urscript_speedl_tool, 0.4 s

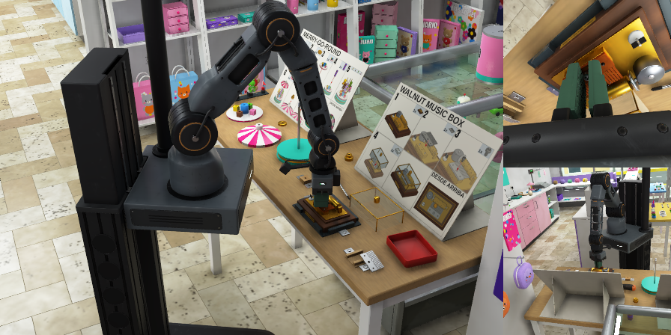R 162 966 1424, 0 100 0, 6 0 100, 8. Base. Camera 1027, -1 51 86, 100 3 0

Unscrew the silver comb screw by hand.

speedl(in_tool([-0.002, 0.001, 0.000, 0.01, 0.01, -0.01]), a=5)
rq_move(194)
set_base([0.000, 0.000, 0.000])
